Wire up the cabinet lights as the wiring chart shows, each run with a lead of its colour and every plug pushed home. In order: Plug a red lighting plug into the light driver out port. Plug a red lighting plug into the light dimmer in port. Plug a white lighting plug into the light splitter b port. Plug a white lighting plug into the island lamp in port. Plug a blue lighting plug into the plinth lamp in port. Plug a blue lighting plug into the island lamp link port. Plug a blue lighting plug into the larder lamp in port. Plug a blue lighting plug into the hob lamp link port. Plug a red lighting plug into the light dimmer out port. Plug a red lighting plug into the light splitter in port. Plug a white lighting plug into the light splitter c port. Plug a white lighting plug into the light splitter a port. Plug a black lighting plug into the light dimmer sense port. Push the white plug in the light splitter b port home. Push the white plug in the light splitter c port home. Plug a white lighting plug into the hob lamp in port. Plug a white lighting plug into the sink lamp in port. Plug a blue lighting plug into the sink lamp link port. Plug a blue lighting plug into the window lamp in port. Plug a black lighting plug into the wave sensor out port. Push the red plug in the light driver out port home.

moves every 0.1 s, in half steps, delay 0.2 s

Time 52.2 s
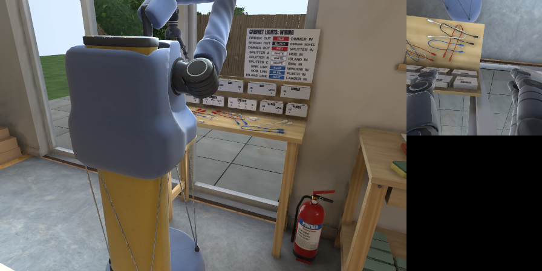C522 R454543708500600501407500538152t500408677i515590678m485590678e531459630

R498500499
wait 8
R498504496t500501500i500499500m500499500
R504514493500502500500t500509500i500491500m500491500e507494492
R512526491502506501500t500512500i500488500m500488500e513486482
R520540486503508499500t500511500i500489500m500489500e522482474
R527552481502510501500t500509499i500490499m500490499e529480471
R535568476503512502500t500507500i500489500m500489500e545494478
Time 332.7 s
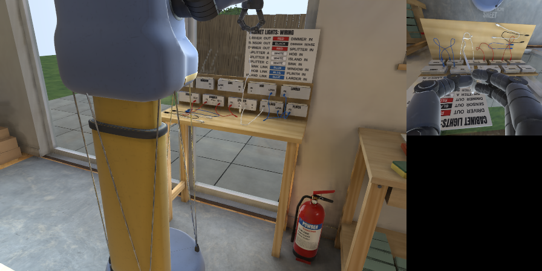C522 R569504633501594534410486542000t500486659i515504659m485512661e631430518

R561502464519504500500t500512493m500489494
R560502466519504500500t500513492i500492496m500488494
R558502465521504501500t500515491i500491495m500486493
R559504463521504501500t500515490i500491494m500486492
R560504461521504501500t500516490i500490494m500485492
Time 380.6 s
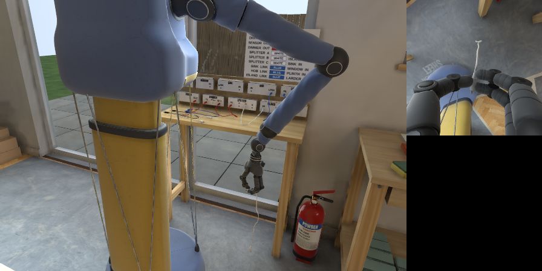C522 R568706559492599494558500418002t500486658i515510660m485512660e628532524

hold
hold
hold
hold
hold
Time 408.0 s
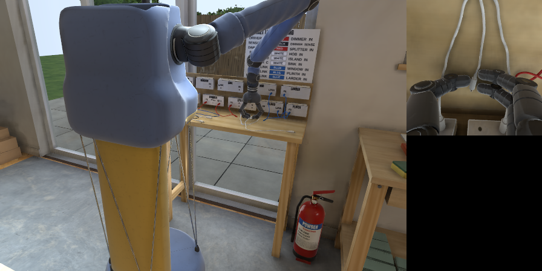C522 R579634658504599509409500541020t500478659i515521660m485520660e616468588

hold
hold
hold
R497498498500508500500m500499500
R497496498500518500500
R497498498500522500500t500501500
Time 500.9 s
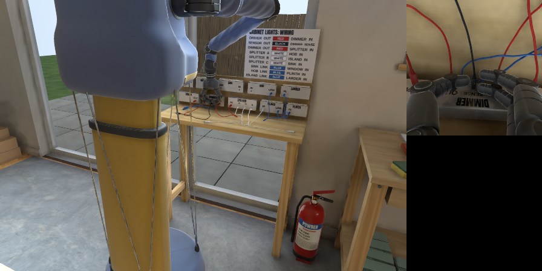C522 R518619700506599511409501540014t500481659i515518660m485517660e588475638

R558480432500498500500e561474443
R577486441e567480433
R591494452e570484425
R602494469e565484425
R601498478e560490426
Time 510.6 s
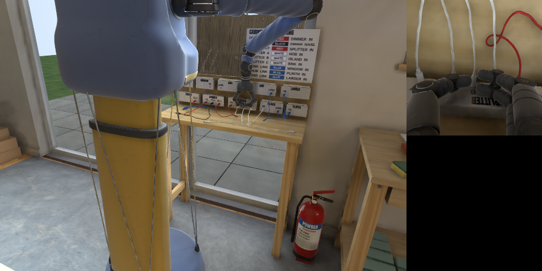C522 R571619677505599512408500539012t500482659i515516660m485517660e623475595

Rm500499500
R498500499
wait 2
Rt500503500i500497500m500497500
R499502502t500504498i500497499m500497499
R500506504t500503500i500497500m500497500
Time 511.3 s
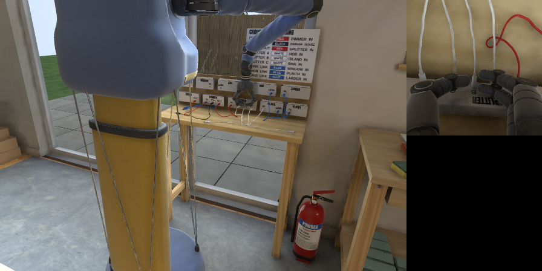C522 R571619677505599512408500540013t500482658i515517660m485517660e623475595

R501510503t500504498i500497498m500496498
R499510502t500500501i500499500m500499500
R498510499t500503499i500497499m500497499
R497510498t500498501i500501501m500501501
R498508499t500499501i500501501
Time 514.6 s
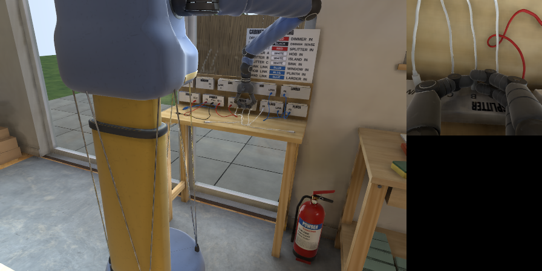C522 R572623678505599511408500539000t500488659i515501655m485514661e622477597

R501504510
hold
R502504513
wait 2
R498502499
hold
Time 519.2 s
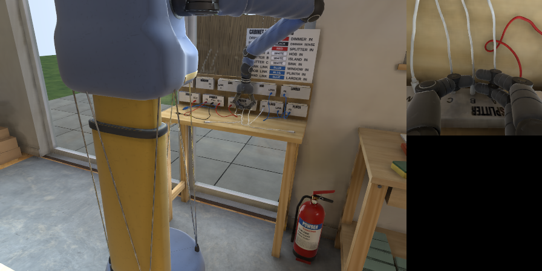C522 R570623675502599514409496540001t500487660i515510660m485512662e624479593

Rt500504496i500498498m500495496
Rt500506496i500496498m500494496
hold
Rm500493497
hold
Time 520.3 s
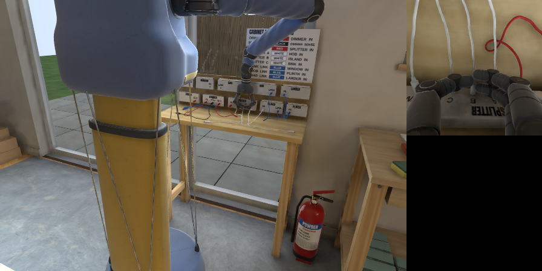C522 R571623676502599513408497540000t500489659i515506658m485512661e624479593

R502500508e496496507
R502500508e498498503
R504498509e499500502
R502500508e498500503
Rt500506496i500499500m500491496e499502502
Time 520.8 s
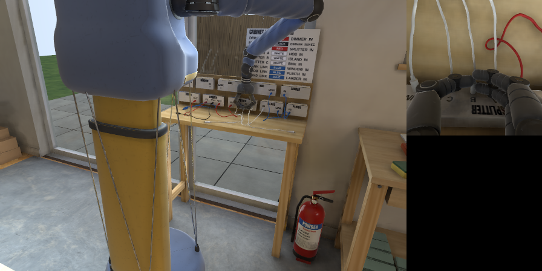C522 R571623676502599513408497540000t500489659i515505658m485512661e624478594

hold
hold
R501500505
R499500502t500503497i500503500m500494497
Rt500498499i500507502m500500499
R498498499t500494500i500510502m500503499
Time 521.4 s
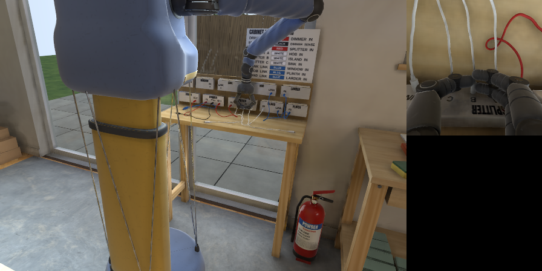C522 R571623676502599513408497540000t500489659i515505658m485512661e624479594

R498490499t500494500i500510503m500504499
R497484498t500494501i500507502m500504500
R499478495t500498500m500502500
R507474492i500501500
R520476486502500504500e519482465
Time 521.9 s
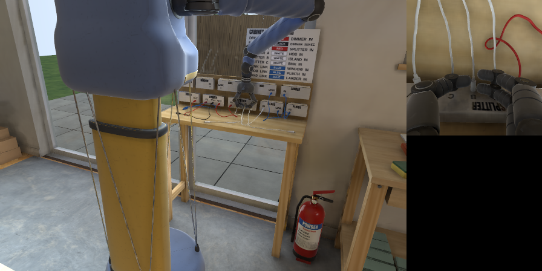C522 R571620676502599513408497540012t500482659i515516660m485516660e625477592

R530486481504500505500
R534498478504500505500
R533504480
R524508484
R512508491
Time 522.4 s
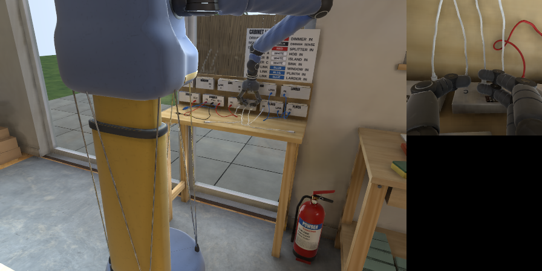C522 R579618671499599515409493540012t500482658i515516660m485516660e630475581

hold
R499502497
hold
hold
R497502501
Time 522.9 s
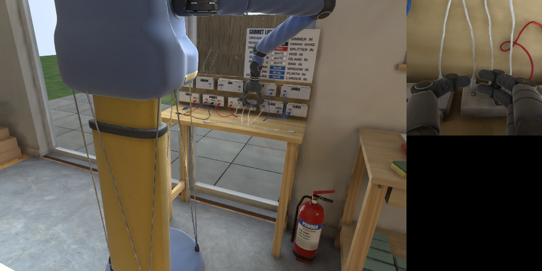C522 R581619670499599515409493540012t500482658i515516660m485516660e630476580

R498506499498500499500t500502499i500498499m500499499
R499508497t500502500i500498500m500498500
R498510499t500502499i500498499
R498512499t500504498i500497499m500497499
R497510501t500499500i500500501m500501500
R497510501t500501500i500499500m500499500
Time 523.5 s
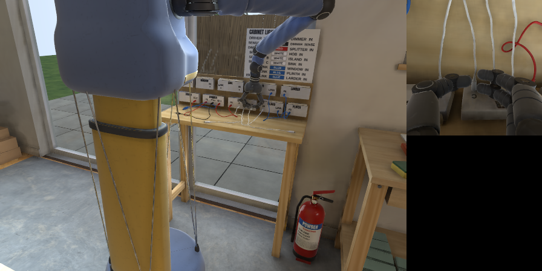C522 R581621670499599515409494540008t500484658i515514660m485515660e630477581

R497508501t500499502i500501501m500500501
R498506499
R498504499
R498504499
hold
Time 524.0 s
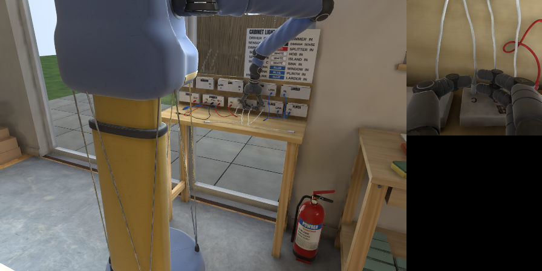C522 R581623670499599515409494540007t500484659i515514660m485514660e630478581

hold
R498500499499500502500t500505500i500496500
R498502499i500495500
Rt500505500i500495500e499498502
Rt500504500i500495500
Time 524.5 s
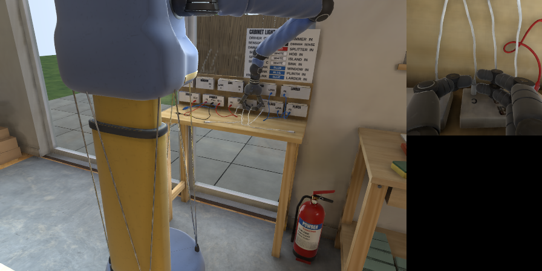C522 R581623671499599514409493540003t500488659i515512660m485514660e630479581

Rt500504500i500495500
Rt500499500i500494500
R496500500i500494499
Rt500502498i500497498m500497499
Rt500505497i500498497
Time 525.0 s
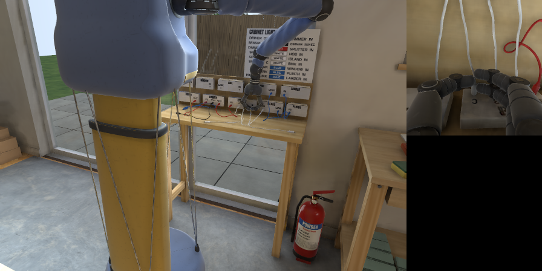C522 R581623671499599514409493540000t500489660i515507662m485514660e629478582

hold
R498500499m500497498
R500500500503500499500t500505497i500497498
R501500503t500506497i500496498m500496498
R500500504
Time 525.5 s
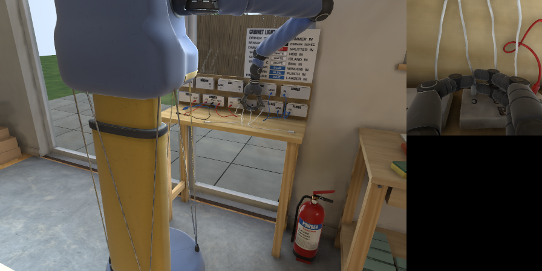C522 R581624671499599515409493540000t500490659i515507660m485514660e630478581

R501500505500502500500t500506496i500495497m500495498
R503500506t500507496
R502500508
R502498508
R504498509
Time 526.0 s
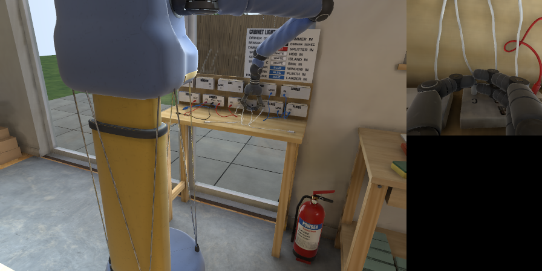C522 R581624671499599515409493540000t500490659i515506660m485514660e629479581

R503500511
R503500511
hold
hold
hold
R501498505t500504497i500498499m500495498
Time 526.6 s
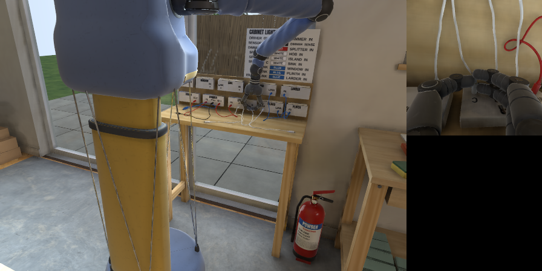C522 R582624671499599515409493540000t500491659i515506660m485515660e629479582

R499498502t500497498i500504499m500499498
R498494499t500490501i500512501m500504500
R497488498t500487502i500514501m500506500
R496478491t500488502i500513501e505482491
R491472483500498500500t500495499i500506500
R484474479500492500500
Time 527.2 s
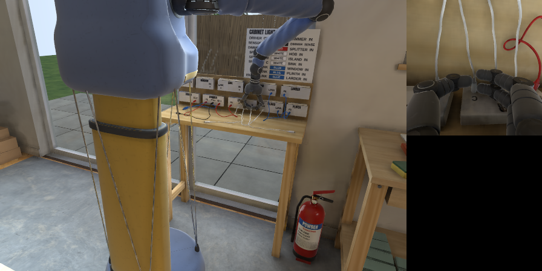C522 R581621671499599515409493541017t500479660i515518660m485519660e630477581

R474480478498482499500
R461492475498468499500
R450498471498456499500
R440504464498448499500
R432506462498442499500
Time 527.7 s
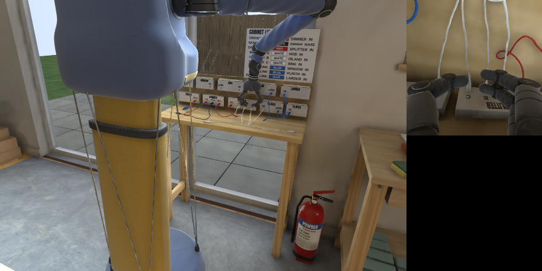C522 R574617665496599514402494519020t500478658i515521660m485520660e631474579

R429506463499440497500e499522506
R429504463499440497500e496520511
R430506461501440498500
R429506463500438500500
R429506463498440499500e486498536
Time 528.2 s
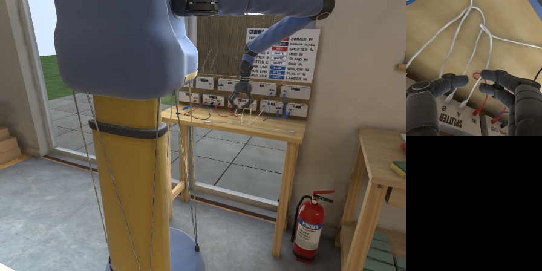C522 R555618655492599511406496465020t500478658i515521660m485520660e629477582

R429504463499440497500
R427506462501438498500e486514531
R427508462501438498500e488534525
R428508460501440498500e484530530
R429508463501440498500e479512543
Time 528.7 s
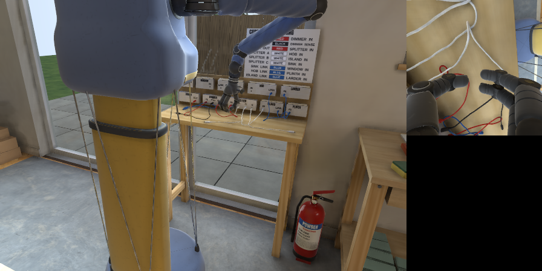C522 R539620646490599506436498423020t500478658i515521660m485520660e625481592

R434514466500442500500e473506549
R438518468500444500500
R450522475503452499500
R462524482503460499500
R474528489500472500500
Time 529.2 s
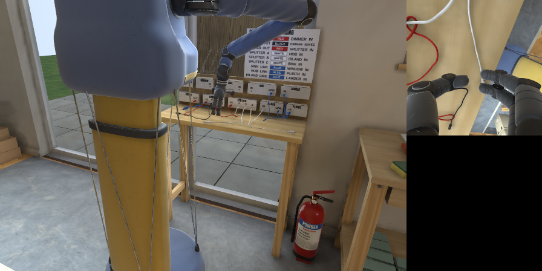C522 R520624637490599501488500401020t500478658i515521660m485520660e617485604

R484526495500480500500
R492520498500488500500
R496512500502494501500
hold
R497502498500500500500
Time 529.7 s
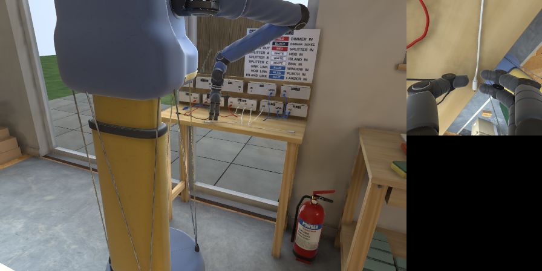C522 R517630635490599500506500400020t500478658i515521660m485520660e614489608

R497500498
hold
hold
R495502497
R491506495500498500500
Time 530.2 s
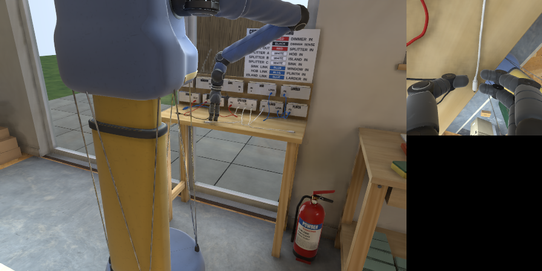C522 R517630635490599500506500400020t500478658i515521660m485520660e614489608

R490508494
R489508496
R490508497e493502508
R490510497e493502508
R490510497
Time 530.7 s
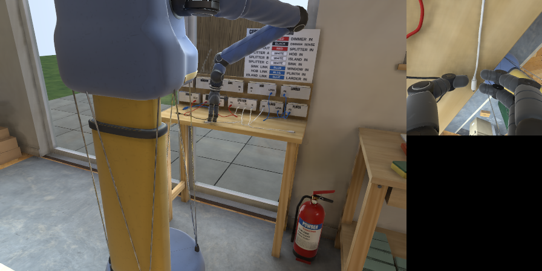C522 R515631634490599499507500400020t500478658i515521660m485520660e613490610

R492508498
R492508498
R492508498
R494506499
R494506499
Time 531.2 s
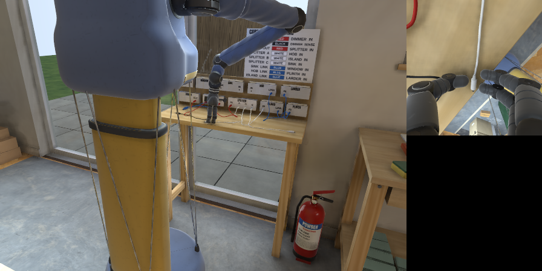C522 R513634634490599499507500400020t500478658i515521660m485520660e612492611

R494506499
R494506499
R493506500
R491508499
R500500500i500501502
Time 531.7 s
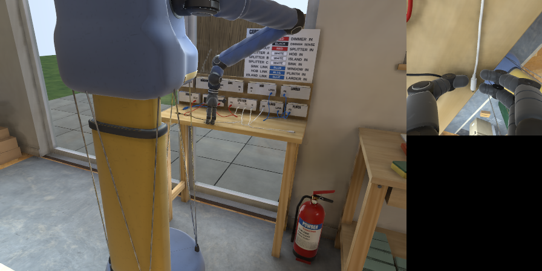C522 R512635634490599499507500400020t500478658i515520658m485520660e611493612

Rt500500501
hold
hold
Ri500501502
hold
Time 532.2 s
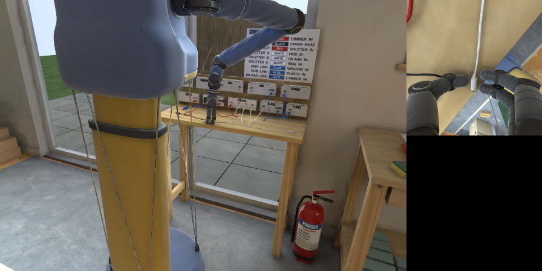C522 R512634634490599499507500400020t500478659i515520660m485520660e611493612

Rt500505500i500496501m500495500
Ri500495500
Rt500505500i500495500m500495500
Rt500504500i500495500m500495500
Rt500503500i500496501m500495500
Rt500503500i500496501m500495500
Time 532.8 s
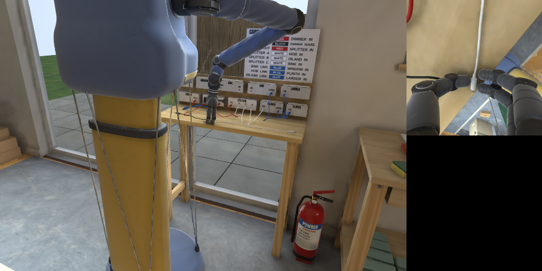C522 R512634634490599499507500400009t500483659i515515660m485515660e611493612

Rt500499500i500496501m500499500
Ri500495500
Rt500499499i500495500
Ri500495500
Ri500495500
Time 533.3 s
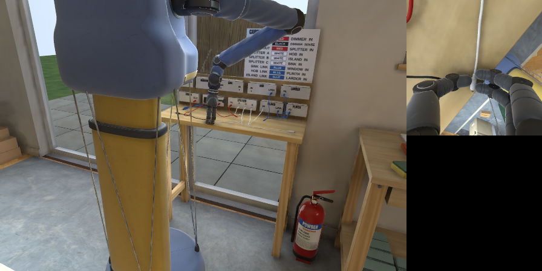C522 R512634634490599499507500400006t500483659i515509660m485513660e611493612

Rt500502499i500499500
Rt500505498i500498499m500497499
hold
hold
R498504499
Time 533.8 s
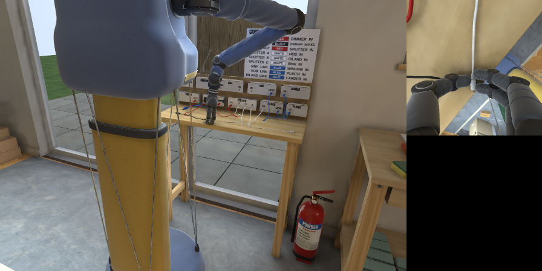C522 R512634634490599499507500400004t500484659i515507660m485513660e611493612

Rm500496498
hold
hold
hold
hold
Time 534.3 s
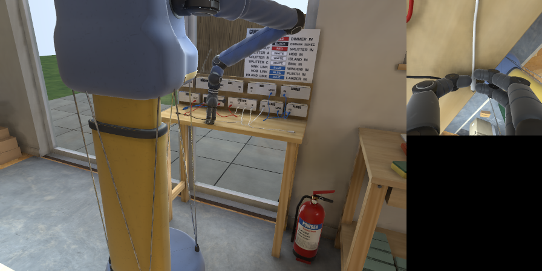C522 R512634634490599499507500400004t500484659i515508660m485512660e611493612

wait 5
R498496499
R498486499
R500472500t500504498
R503462502500502500500
R510454503500514500500
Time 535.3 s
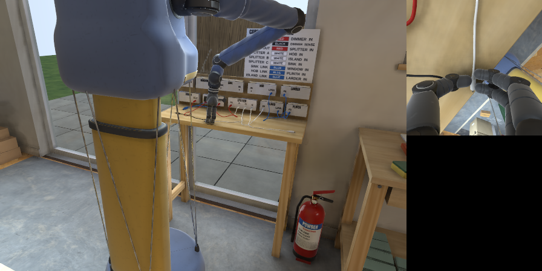C522 R513631634490599500507500400004t500484659i515508661m485512660e612491611

R517448507500530500500
R529442510499544502500e533456457
R543438514499554502500e538452443
R555438516499560502500e544456429
R563444516499562502500e543460423
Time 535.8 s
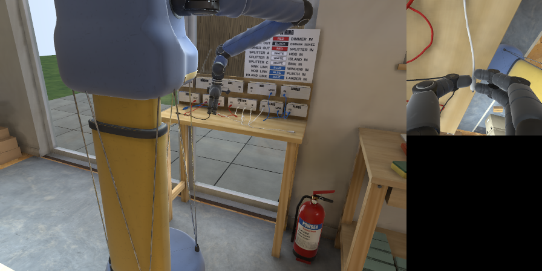C522 R519617636489599503477500403004t500484659i515508661m485512660e619481602

R570454516502562501500e543466419
R572456515502562501500e540470417
R575460514502562501500
R576462517502562501500
R577466520502562501500e522478434
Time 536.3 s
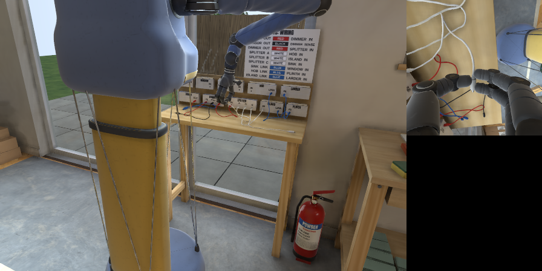C522 R541602641490599511423500436004t500484659i515508661m485512660e630472580

R576470524501562498500
R572478531501562498500
R567484540503562499500
R562496548503562499500e501496494
R560504556503562499500e494498518
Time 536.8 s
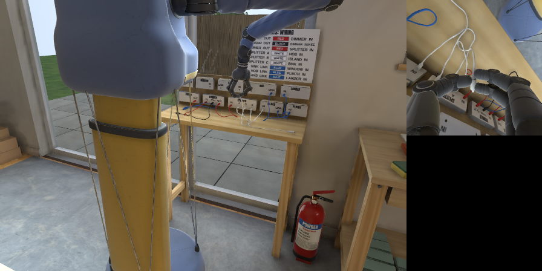C522 R559596649497599516401499483003t500484659i515508661m485512660e634468567

R551508563502558497500e491500532
R543506560502550497500e490500533
R531506553502538497500e489504535
R525498547501528498500e491496527
R515496534501518498500
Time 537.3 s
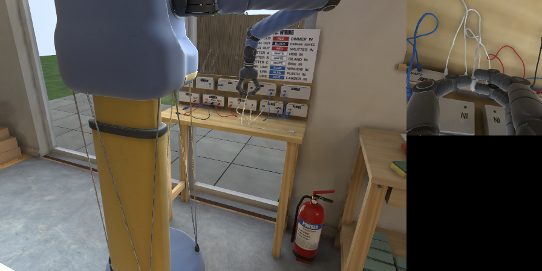C522 R574597665506598517406500534003t500484659i515508661m485512660e632468574

R508498521501510498500
R504498514503506499500
R500500507501504498500
R500500504501502498500
hold
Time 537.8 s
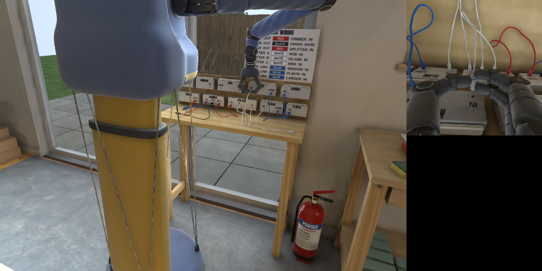C522 R577596670508598517409500541003t500484659i515508661m485512660e631468578

hold
hold
hold
hold
hold
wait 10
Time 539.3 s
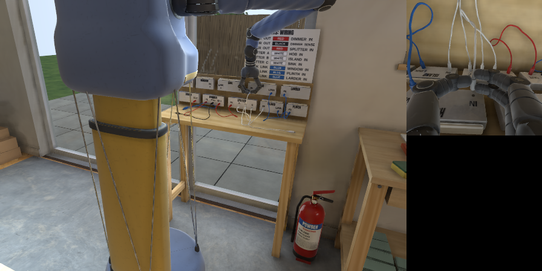C522 R577596670508598517409500541003t500484659i515508661m485512660e631468578

R497500501497500501500i500497498
R498498503495498501500
R499498506494496503500
R500500504491496504500
R501500505
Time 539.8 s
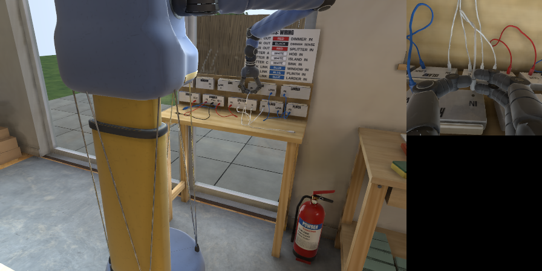C522 R577596671506599515408500540003t500484659i515508661m485512660e630468580

R500500507497498501500
R502500508
R502500508
R501500510
R501500510
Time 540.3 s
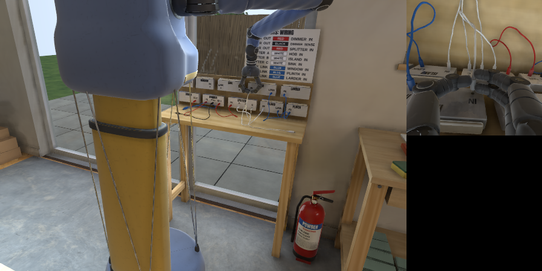C522 R578596673505599511408500539003t500484659i515508661m485512660e629467582

R502500508t500504498i500497498
R503498511i500496498
R505500512t500505498m500496499
R504500514i500495497m500496498
R505500512t500506497m500495498
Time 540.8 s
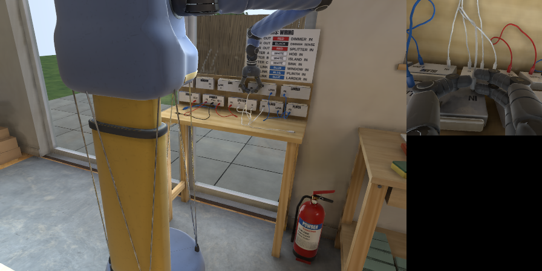C522 R579596675505599511408500538003t500485659i515509661m485512660e628468583

R504500514
R505498515
R498500499t500507496i500493496m500494498
hold
hold
